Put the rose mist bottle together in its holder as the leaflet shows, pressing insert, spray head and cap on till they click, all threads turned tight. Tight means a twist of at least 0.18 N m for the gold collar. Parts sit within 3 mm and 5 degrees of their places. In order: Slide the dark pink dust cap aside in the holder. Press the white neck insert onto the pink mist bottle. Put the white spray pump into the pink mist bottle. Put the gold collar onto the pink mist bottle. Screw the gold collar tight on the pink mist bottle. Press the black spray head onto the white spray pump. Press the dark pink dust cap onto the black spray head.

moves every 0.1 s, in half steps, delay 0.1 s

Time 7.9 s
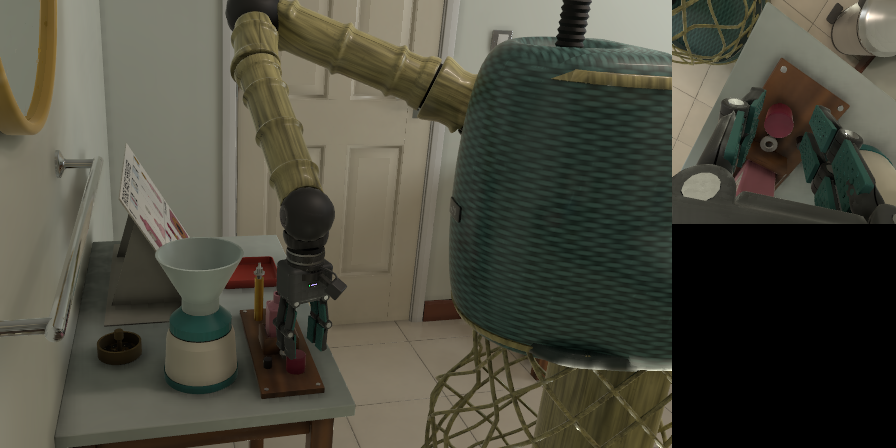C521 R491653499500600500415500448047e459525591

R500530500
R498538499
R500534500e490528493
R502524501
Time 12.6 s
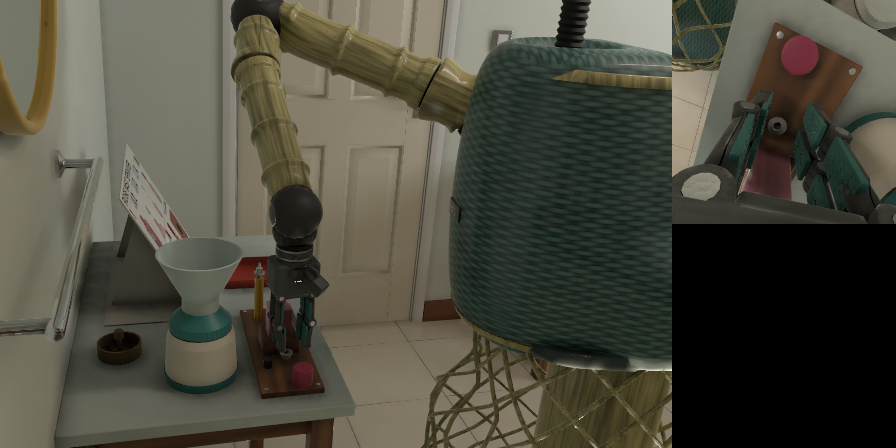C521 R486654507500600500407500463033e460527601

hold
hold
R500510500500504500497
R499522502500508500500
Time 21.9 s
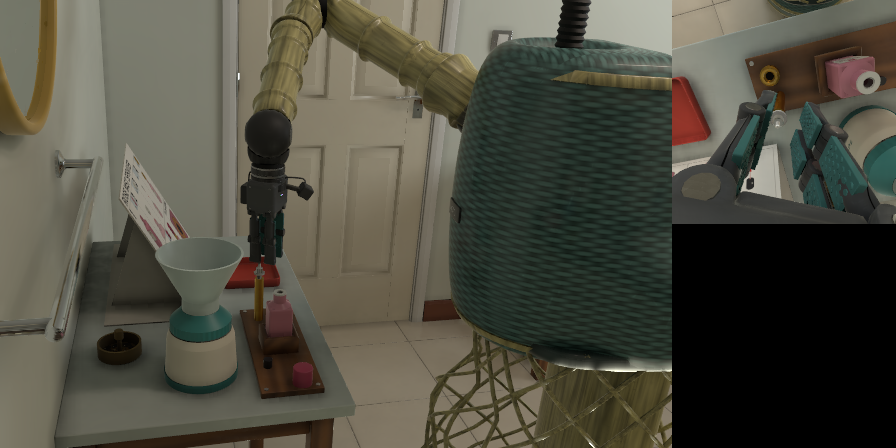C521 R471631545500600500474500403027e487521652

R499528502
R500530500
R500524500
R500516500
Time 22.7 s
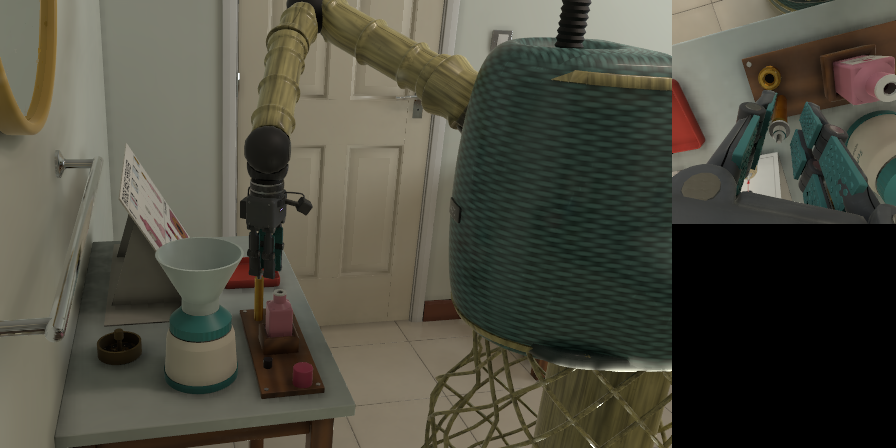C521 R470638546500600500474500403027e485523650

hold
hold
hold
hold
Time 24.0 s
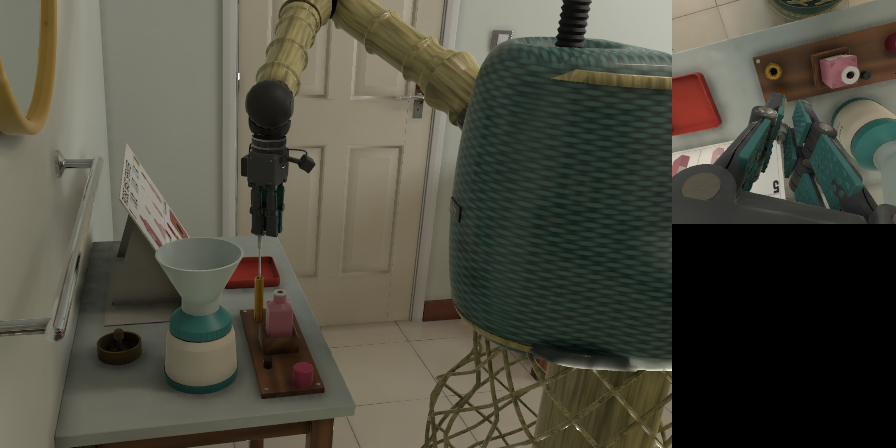C521 R471615546499600500475500403012e494514655

R525446452501476498500e490466465
R540494424500476500500e459472432
R541522416500478500500e446480417
R538528423500480500500e447490420
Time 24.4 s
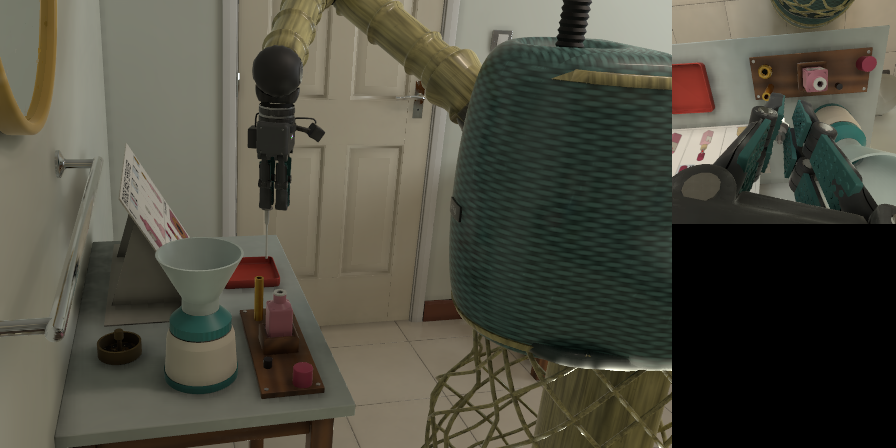C521 R477603534499600500493500400012e490505644

R533524443498484499500
R524518463498490499500
R511510481
R503504493498498499500
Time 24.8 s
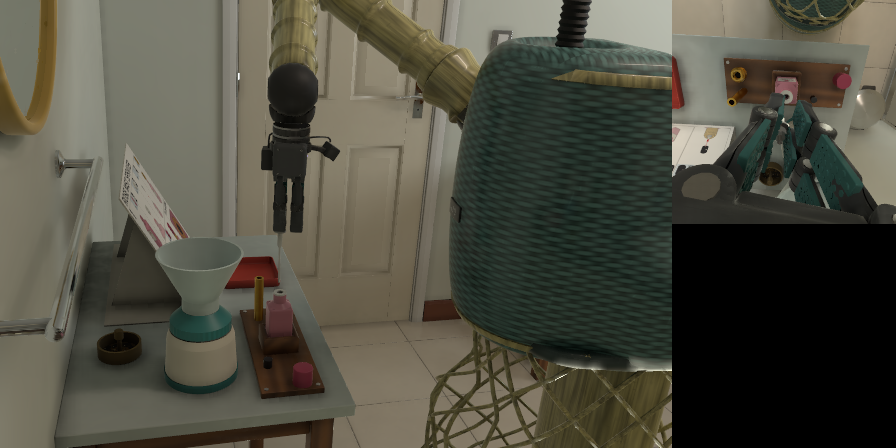C521 R483607523500600500503500400012e484504633

hold
hold
R501510498
R500522496
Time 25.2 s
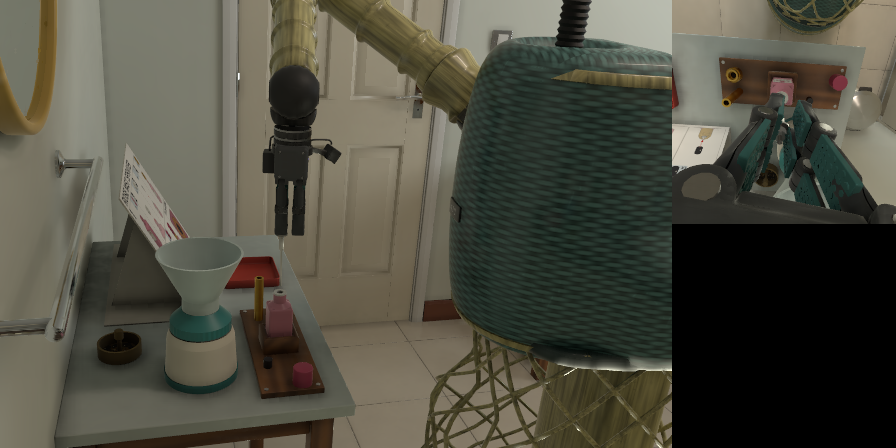C521 R483608523500600499503499400012e483504634

R500532496
R501538498
R502552501e479526488
R502566501e472536485
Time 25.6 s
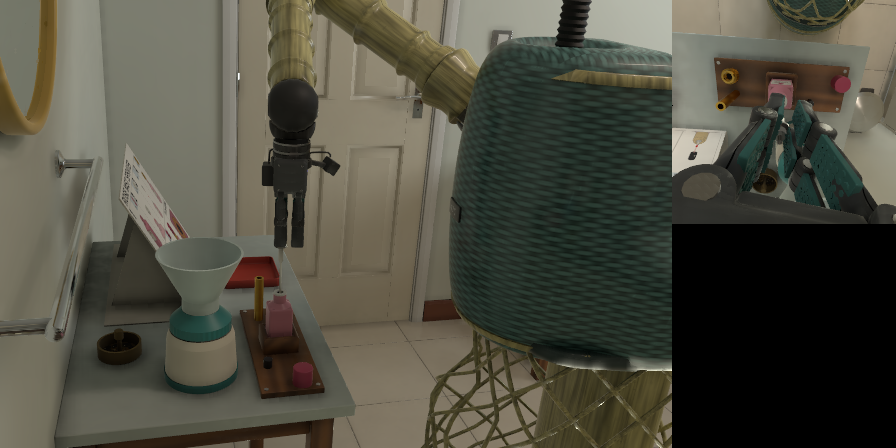C521 R483615522500600500503500400012e480508631

R500566500e473534483
R500554500e479526484
R503538499e485520489
R503528499e489516490
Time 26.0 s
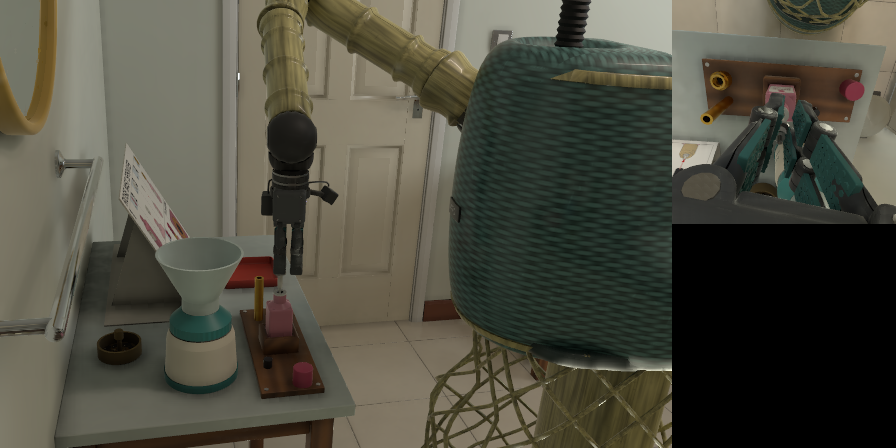C521 R483629522500600500503500400012e475514627

R500524500e490514493
R500522500e491516491
R500522500
R500520500
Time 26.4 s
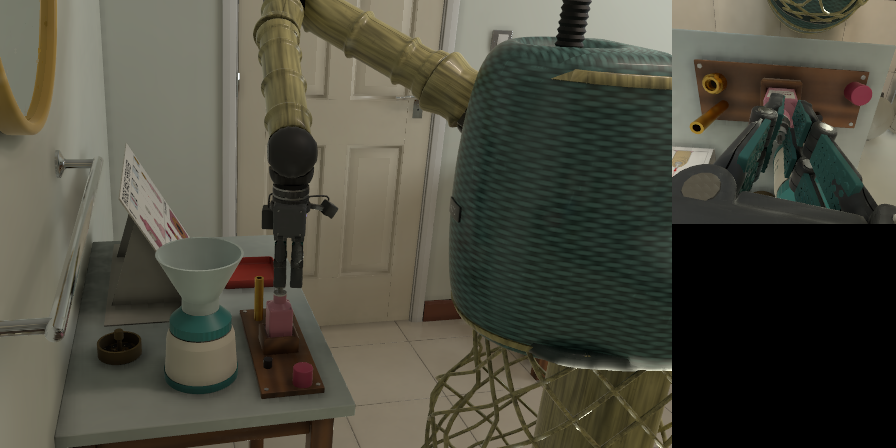C521 R483634522500600500503500400012e472517626

R500512500
hold
hold
R501502498501500498516
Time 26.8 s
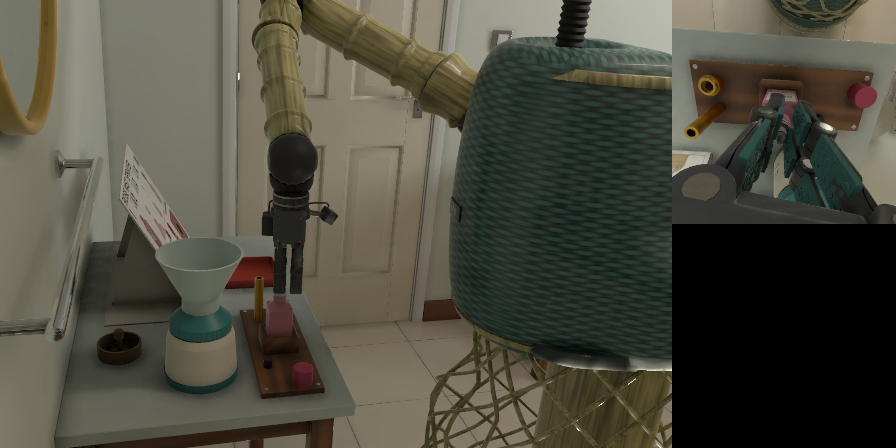C521 R483636522500600500503500400012e472518626

hold
hold
hold
hold
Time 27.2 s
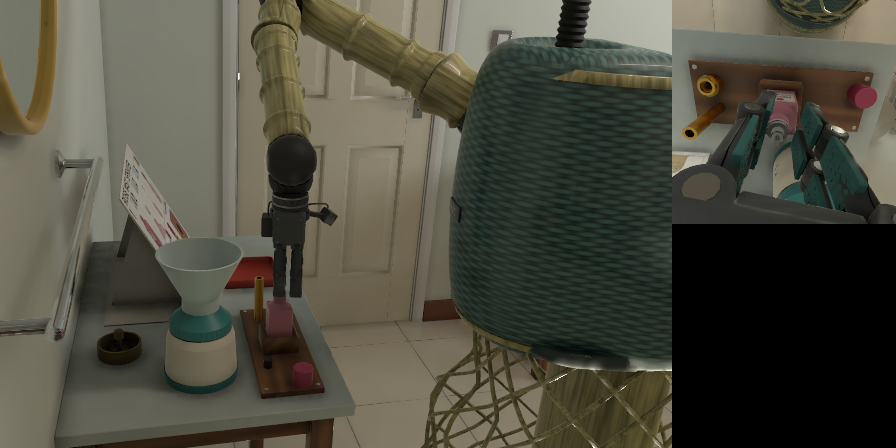C521 R483636522500600500503500400028e472518625

hold
R500484500
R500466504500500500503
R497456521499498502500e529480538
R491460542500494500508e538490562
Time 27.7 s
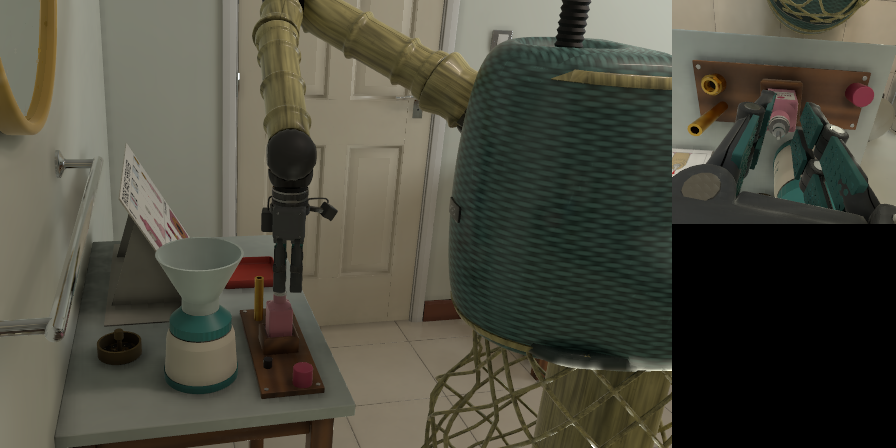C521 R483633523500600500503500400029e473516627

R484496568500490500500e538514575
R483536585500486500508e535536582
R483558589500484500500e535546582
R484564583500486500500e532548570
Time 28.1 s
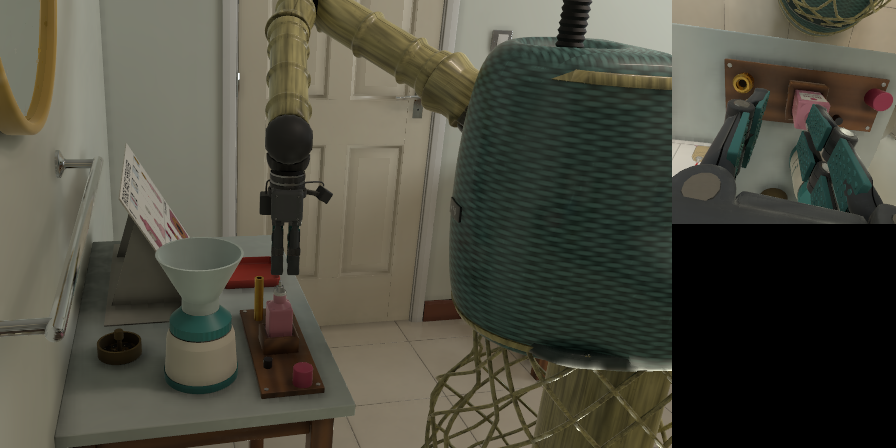C521 R479633539500600499512499401045e484521647

R488572563502486501500e515548544
R493574539502486501500e496544518
R497564516502490501500e485536500
R499546502502494501500e482524492
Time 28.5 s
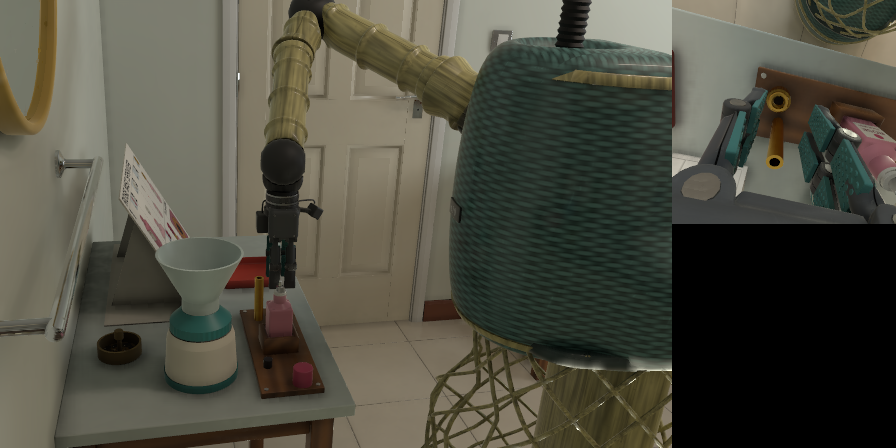C521 R477649551500600500522500402045e484530653

R501524498
hold
R500498500
hold
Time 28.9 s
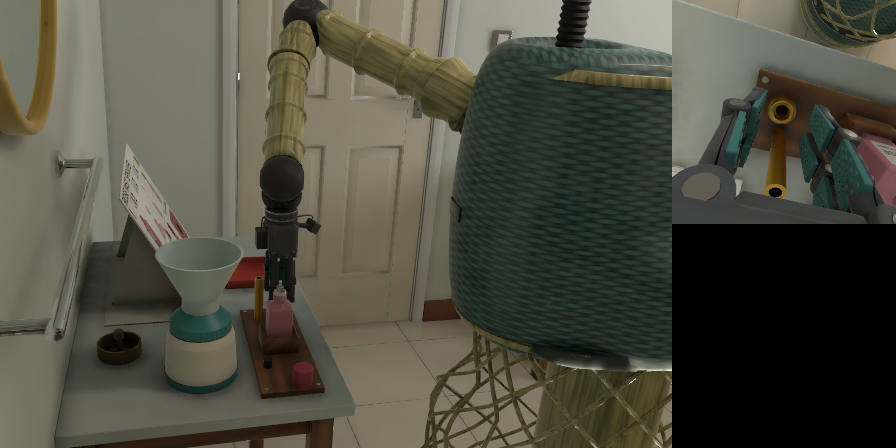C521 R477653551500600500524500403045e483532652

R500502500
R499512502
R499524502
R499536502
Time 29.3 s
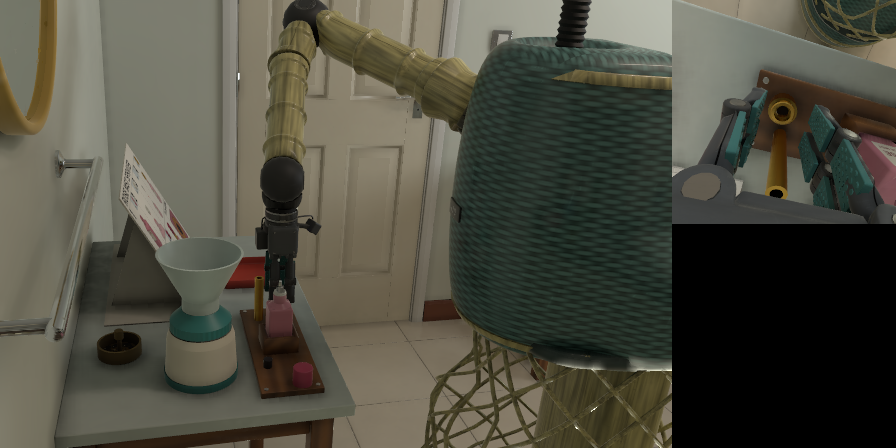C521 R477654551500600500524500403045e483532652

R500540500
R500534500e489526495
R501522498
hold
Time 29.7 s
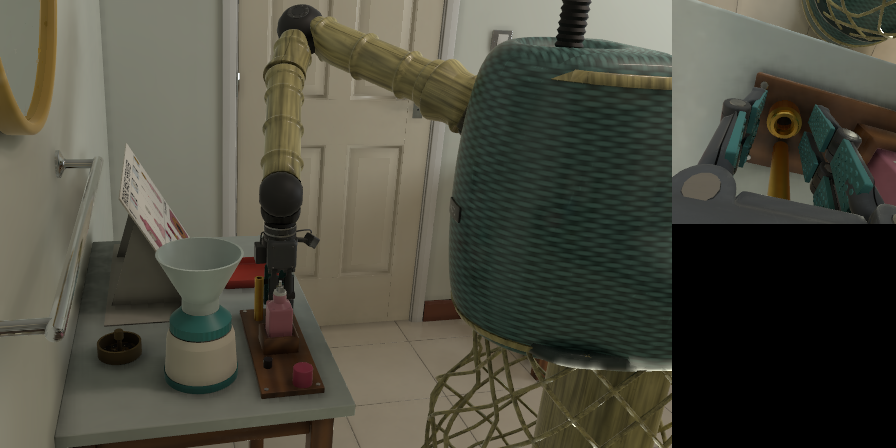C521 R477663551500600500524500403045e479538650

hold
hold
R500500500500500500460
R500500500500500500460
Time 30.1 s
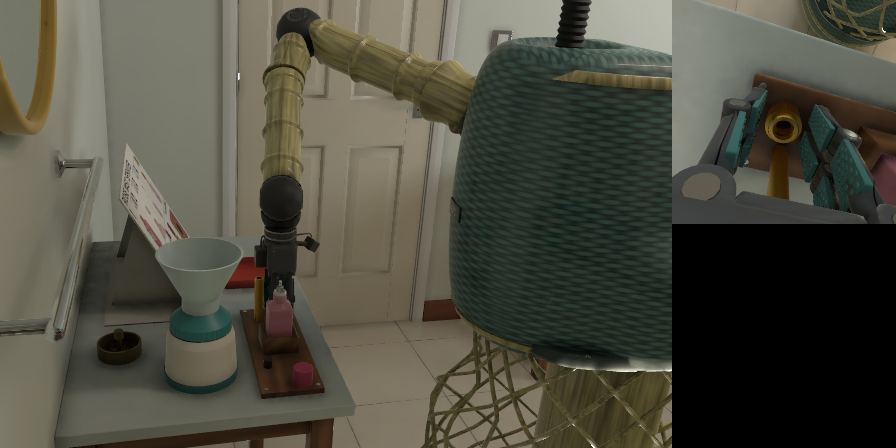C521 R477663551500600500524500403045e479538650

R500500500500500500461
hold
hold
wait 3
R501484498
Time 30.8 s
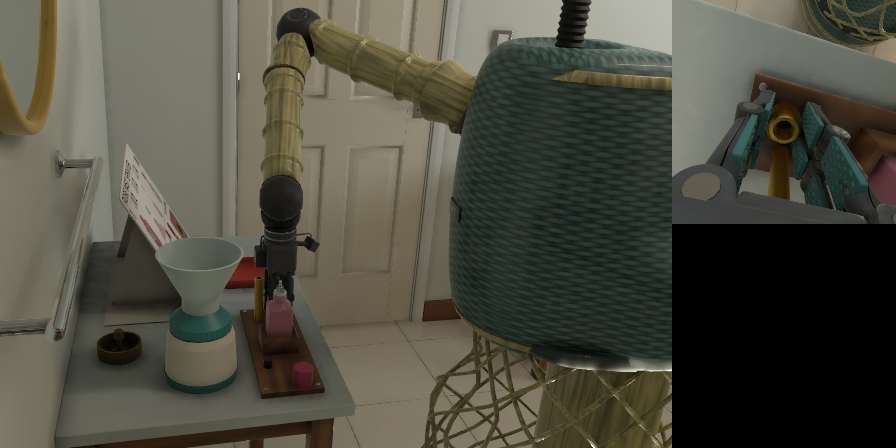C521 R477664551500600500524500403029e479538650

R501464498
R500440500e523466517
R501422498e530458521
R502408490e529448513
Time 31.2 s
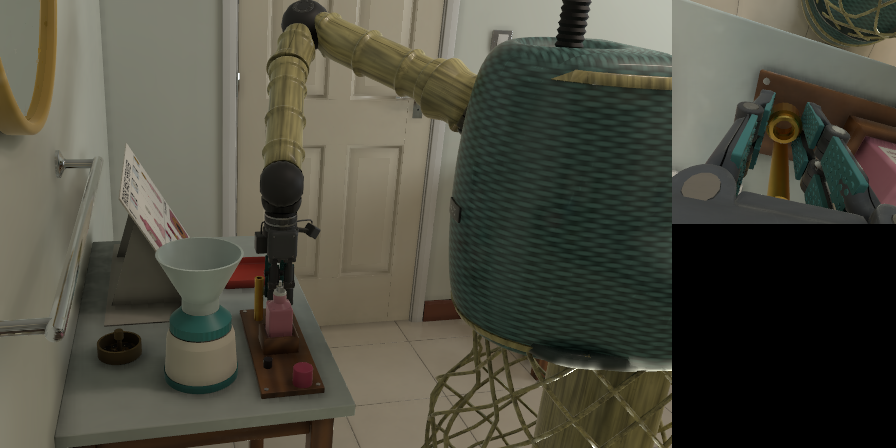C521 R477652551499600500524500403029e484531653

R501404478501496498500e522442499
R502424468501474498500e508454488
R502446461501452498500e494468475
R504464458500440500500e485476466
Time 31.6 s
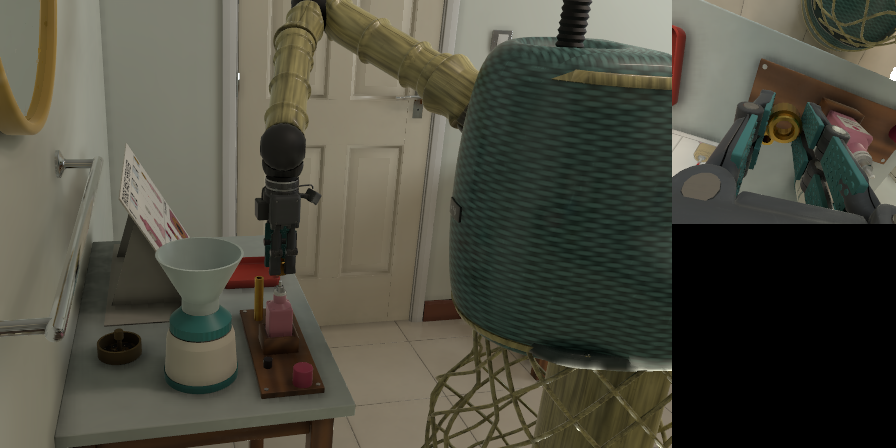C521 R477636546500600500536500407029e487523653

R503472455498436499500e482480463
R505476452498436499500e478484457
R505478452500436500500e476488456
R506482450500434500500e475492458
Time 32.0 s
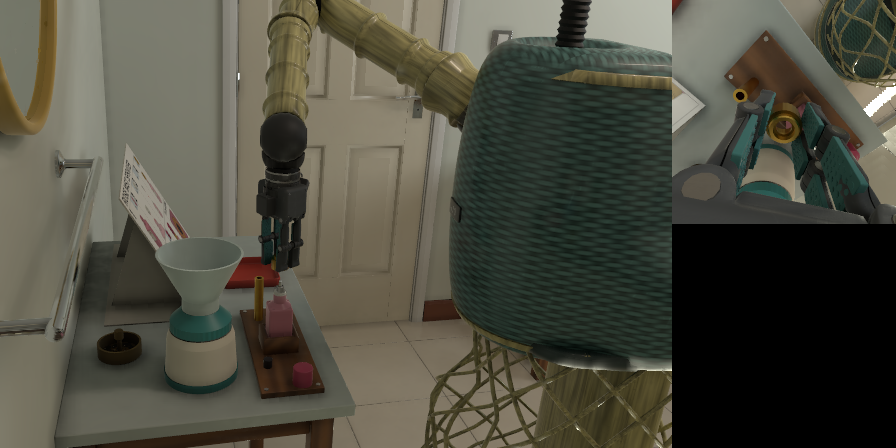C521 R478629535499600500579501439029e482517642

R504484449498436499500e475494458
R504486453498442499500e478496461
R504490458500446500500e479500464
R504498469500458500500
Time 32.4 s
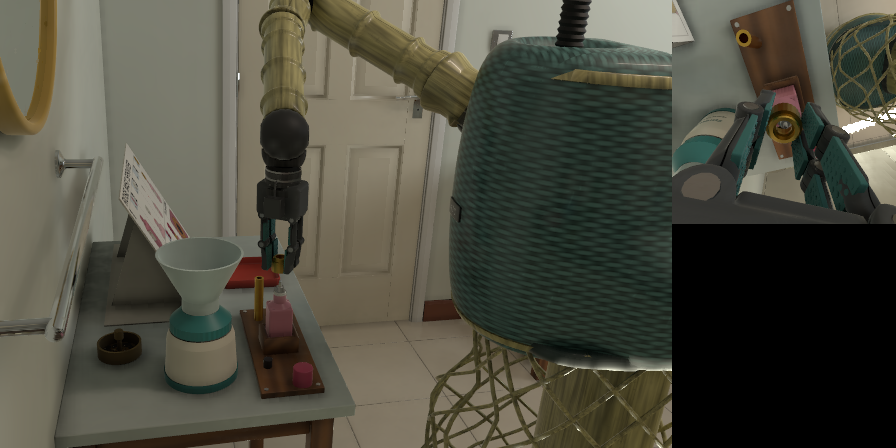C521 R479626525499600500598501480029e477516633

R500502480500474500500
R500504491498488499500
R501502498498496499500
hold
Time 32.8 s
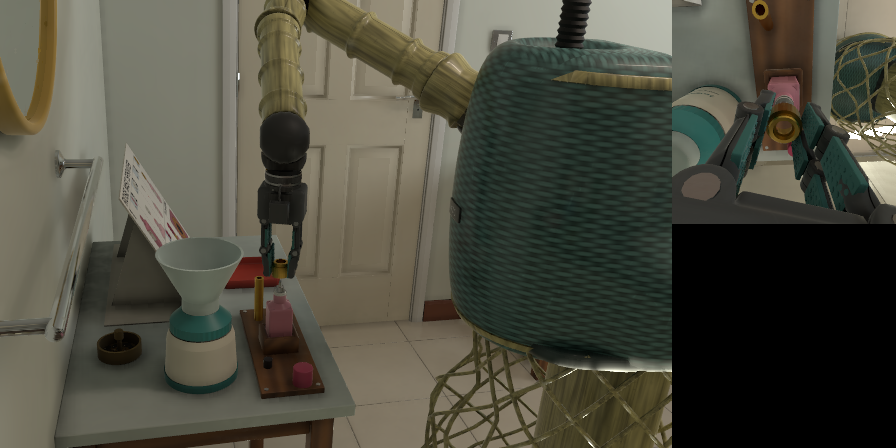C521 R479627522500600500600500493029e475517630

hold
R500516500
R500534500
R501540503
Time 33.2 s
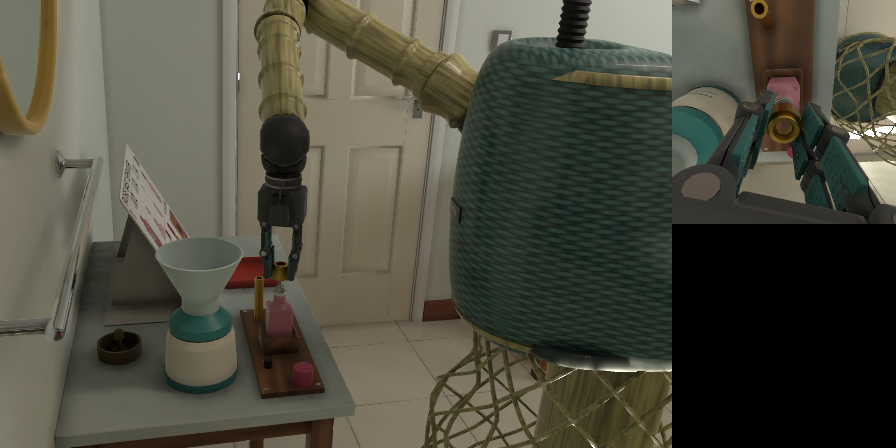C521 R480630523500600500600500493029e474518629

R499536502e486524491
R503528499e487520494
R501520498e492514494
R500510500
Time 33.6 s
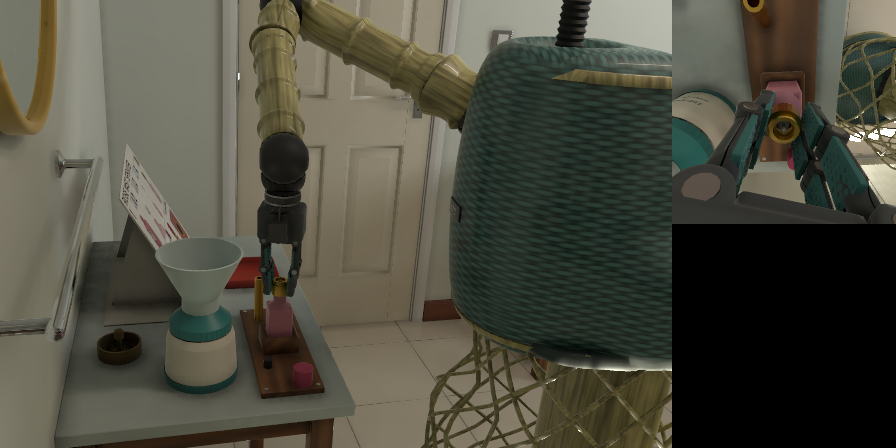C521 R479637523500600500600500492029e471522628

hold
hold
hold
R500502500503526499500
